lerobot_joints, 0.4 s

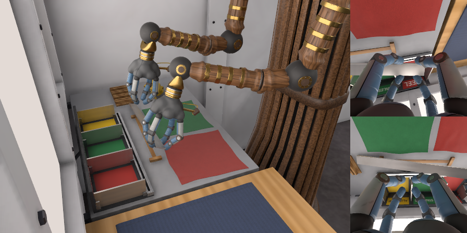R joints 23 1 -24 110 0 -97 -37, 601 -244 168, 24 -1 -97, 78 60 18, 31, tips 0 -25 179, 25 0 179, 0 26 179, -26 0 179. L joints -33 7 2 93 -18 -82 -28, 641 11 119, 41 11 -90, -51 85 -13, 53, tips 0 37 177, 34 3 177, -3 -36 177, -35 -3 177. Torso joints 606. Base. Camera 992 818 794, -39 -74 -54, -88 48 -2
{"right_j1.pos": 23.3, "right_j2.pos": 1.2, "right_j3.pos": -23.7, "right_j4.pos": 109.7, "right_j5.pos": 0.0, "right_j6.pos": -97.0, "right_j7.pos": -36.7, "right_grip.pos": 16, "right_thumb_x.pos": 0.0, "right_thumb_y.pos": -25.1, "right_thumb_z.pos": 178.5, "right_index_x.pos": 25.2, "right_index_y.pos": 0.2, "right_index_z.pos": 178.8, "right_middle_x.pos": 0.3, "right_middle_y.pos": 25.6, "right_middle_z.pos": 178.5, "right_ring_x.pos": -25.6, "right_ring_y.pos": -0.2, "right_ring_z.pos": 178.8, "left_j1.pos": -32.7, "left_j2.pos": 7.4, "left_j3.pos": 2.3, "left_j4.pos": 92.7, "left_j5.pos": -18.4, "left_j6.pos": -81.9, "left_j7.pos": -27.6, "left_grip.pos": 27, "left_thumb_x.pos": 0.0, "left_thumb_y.pos": 36.6, "left_thumb_z.pos": 177.2, "left_index_x.pos": 33.8, "left_index_y.pos": 2.6, "left_index_z.pos": 177.0, "left_middle_x.pos": -3.0, "left_middle_y.pos": -36.0, "left_middle_z.pos": 176.6, "left_ring_x.pos": -35.2, "left_ring_y.pos": -3.2, "left_ring_z.pos": 177.1, "t1.pos": 605.6, "forward.pos": 0.0, "left.pos": 0.0, "turn_left.pos": 0.0}

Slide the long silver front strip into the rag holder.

{"right_j1.pos": 23.3, "right_j2.pos": 1.2, "right_j3.pos": -23.7, "right_j4.pos": 109.7, "right_j5.pos": 0.0, "right_j6.pos": -96.9, "right_j7.pos": -36.7, "right_grip.pos": 16, "right_thumb_x.pos": 0.0, "right_thumb_y.pos": -25.0, "right_thumb_z.pos": 178.5, "right_index_x.pos": 25.2, "right_index_y.pos": 0.2, "right_index_z.pos": 178.6, "right_middle_x.pos": 0.2, "right_middle_y.pos": 26.1, "right_middle_z.pos": 178.1, "right_ring_x.pos": -26.3, "right_ring_y.pos": -0.1, "right_ring_z.pos": 178.5, "left_j1.pos": -34.2, "left_j2.pos": -2.1, "left_j3.pos": 0.1, "left_j4.pos": 99.1, "left_j5.pos": -27.7, "left_j6.pos": -64.5, "left_j7.pos": -21.2, "left_grip.pos": 19, "left_thumb_x.pos": -1.0, "left_thumb_y.pos": 21.5, "left_thumb_z.pos": 170.2, "left_index_x.pos": 13.9, "left_index_y.pos": -12.3, "left_index_z.pos": 167.1, "left_middle_x.pos": 11.3, "left_middle_y.pos": -17.0, "left_middle_z.pos": 167.7, "left_ring_x.pos": -14.2, "left_ring_y.pos": 13.7, "left_ring_z.pos": 167.0, "t1.pos": 605.6, "forward.pos": 0.0, "left.pos": 0.0, "turn_left.pos": 0.0}
